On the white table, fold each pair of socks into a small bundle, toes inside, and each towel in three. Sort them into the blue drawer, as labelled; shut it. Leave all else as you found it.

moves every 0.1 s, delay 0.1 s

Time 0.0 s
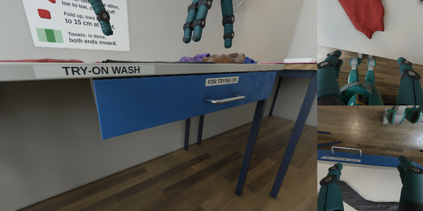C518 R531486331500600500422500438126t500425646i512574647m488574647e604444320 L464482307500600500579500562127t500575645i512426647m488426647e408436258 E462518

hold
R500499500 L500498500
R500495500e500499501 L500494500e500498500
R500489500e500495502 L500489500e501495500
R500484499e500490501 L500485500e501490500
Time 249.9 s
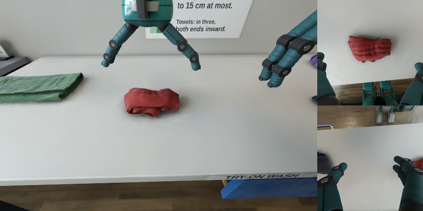C540 R565524300500600500400500499110t500436646i512563647m488563647e627466259 L498531320500600500599500484127t500601626i512400630m488400630e430465289 E500540

L500528500t500495504m500506503
L500533500t500498501i500501501m500501501
L500533500t500496503i500503502m500503502
L500533500t500501500i500499499m500501500
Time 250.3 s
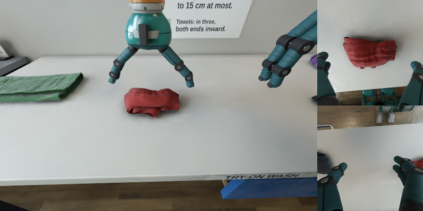C540 R565524300500600500400500499110t500436646i512563647m488563647e627466259 L498544320500600500599500484127t500596630i512405634m488404633e431473288 E500540

L500530499t500497502i500502501m500504502
L500518499t500493505i500505503m500507504
Lt500499501i500500499m500499500
Li500499499
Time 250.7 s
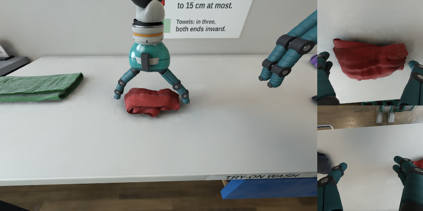C540 R565524300500600500400500499110t500436646i512563647m488563647e627466259 L498553320500600500599500484127t500592634i512409635m488410636e432477288 E500540

hold
Lt500495504i500505504m500508505
Lt500487509i500512508m500510506
Lt500487509m500509506
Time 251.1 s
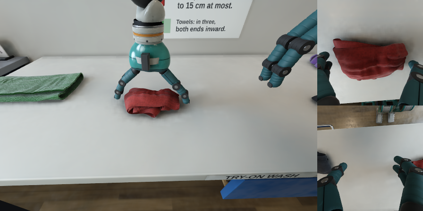C540 R565524300500600500400500499110t500436646i512563647m488563647e627466259 L498553320500600500599500484127t500590636i512411637m488412638e432477288 E500540

L500499500t500487508i500513508m500512508
Lt500489506i500512507m500511507
Lt500490504i500511505m500513506
Lt500492502i500511503m500514503
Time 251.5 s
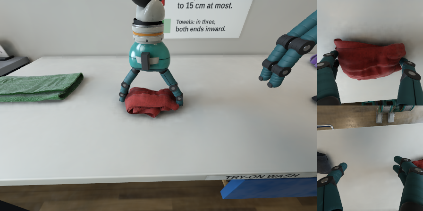C540 R565524300500600500400500499110t500436646i512563647m488563647e627466259 L498552320500600500599500484127t500575645i512425645m488424646e432477288 E500540

Li500510501m500512501
Lt500497500i500513500m500512500
Lt500496500i500511500m500505500
Lt500490500i500505500m500504500
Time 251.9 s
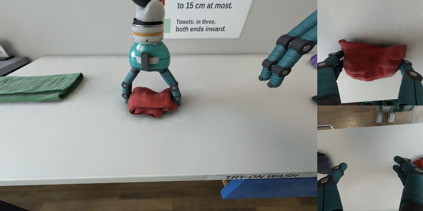C540 R565524300500600500400500499110t500436646i512563647m488563647e627466259 L498552320500600500599500484112t500568646i512440647m488439647e432477288 E500540

Lt500492500m500499500
Lt500491502i500509501m500509501
Lt500483503i500518501m500519501
Lt500475502i500524500m500525500
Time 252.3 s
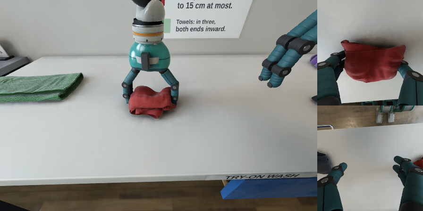C540 R565524300500600500400500499110t500436646i512563647m488563647e627466259 L498552320500600500599500484087t500554648i512451647m488450648e432477288 E500540

Lt500478500i500520499m500520499
L500499500t500488498i500512499
L499499501t500497497i500506499m500506499
L500498501500500501500i500504499m500504499
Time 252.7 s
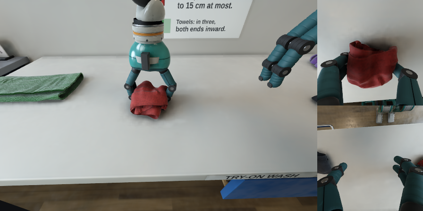C540 R565524300500600500400500499110t500436646i512563647m488563647e627466259 L498552320500600500599500484056t500538647i512465646m488465647e432477288 E500540

Lt500495498i500509499m500509499
L500499500t500497499i500507500m500507499
Li500505500m500505500
Lt500499500i500503500m500503500
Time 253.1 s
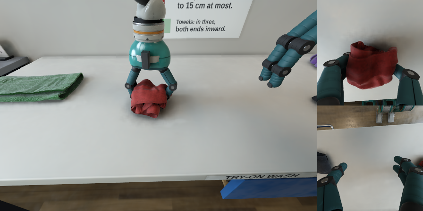C540 R565524300500600500400500499110t500436646i512563647m488563647e627466259 L498552321499600500599501484047t500536645i512473646m488472646e432476288 E500540

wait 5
Lt500500501
hold
hold
Li500500501
Lt500500499
hold
hold
L501493500t500499500
L501486500500500499500
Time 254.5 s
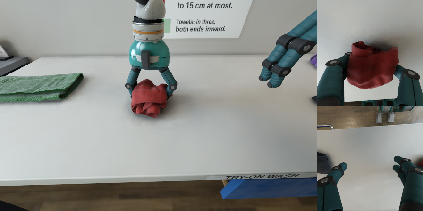C540 R565524300500600500400500499110t500436646i512563647m488563647e627466259 L498551320499600500599501484047t500537645i512473647m488472646e432476288 E500540

L500480500
L499477499
L500474498
L501472498
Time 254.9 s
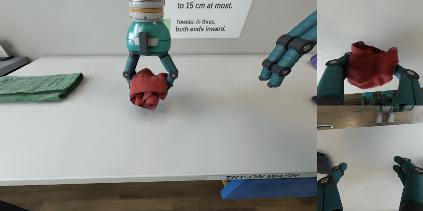C540 R565524300500600500400500499110t500436646i512563647m488563647e627466259 L498539320500600500599500484047t500536645i512473647m488473646e431471289 E500540

L500474497
L500476496
L500480495
L500484497
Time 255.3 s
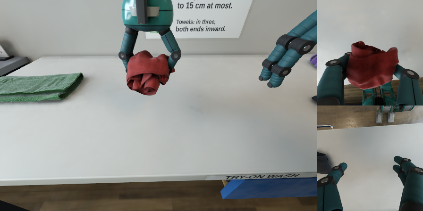C540 R565524300500600500400500499110t500436646i512563647m488563647e627466259 L498530318500600500599500484047t500536645i512473647m488473646e429465289 E500540

L500491498
L500497499
hold
hold
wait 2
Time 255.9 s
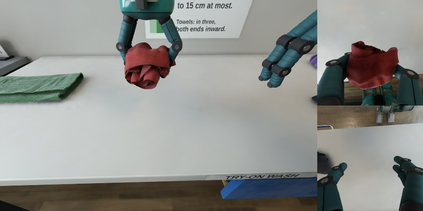C540 R565524300500600500400500499110t500436646i512563647m488563647e627466259 L498528318500600500599500484047t500536645i512473647m488473646e429464289 E500540

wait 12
B498498500
B497497500
R501500499500499500500 B496496500
B496496500
B495495500
